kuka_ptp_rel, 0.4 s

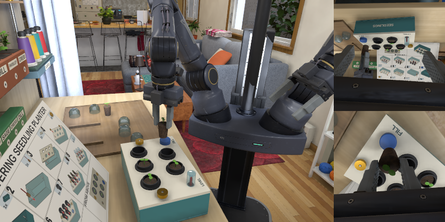R joints 22 18 31 103 -31 69 29, 423 -245 1027, -1 0 -100, 15 99 0, 33. L joints -2 -2 8 118 23 47 -72, 386 87 1123, 28 -62 -73, 91 40 0, 110. Torso joints 527. Base. Camera 1045 -21 1364, -86 -29 -41, -33 94 2

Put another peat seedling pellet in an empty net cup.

R: PTP_REL {A1 -5.44, A2 6.50, A3 0.25, A4 -8.16, A5 -2.48, A6 4.19, A7 0.95}
R: GRIP(32.1)
L: PTP_REL {A1 -0.03, A2 -0.16, A3 0.04, A4 0.12, A5 -0.01, A6 -0.02, A7 0.06}
